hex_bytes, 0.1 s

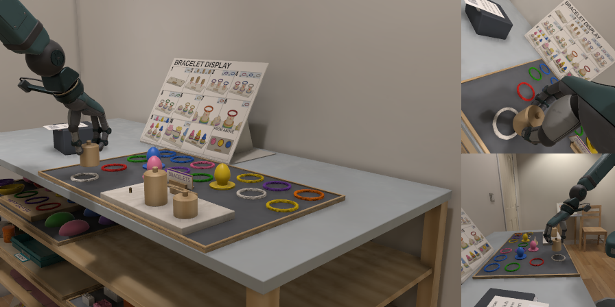R -326 248 1130, -1 100 0, 53 0 85, 37, tips 15 20 124, 24 71 125, 7 72 125. Base. Camera 1135, 0 23 97, 100 0 0

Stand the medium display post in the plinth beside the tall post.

6DD7DB7DA7E67F78A2C5D800800800800800800800800800800800800
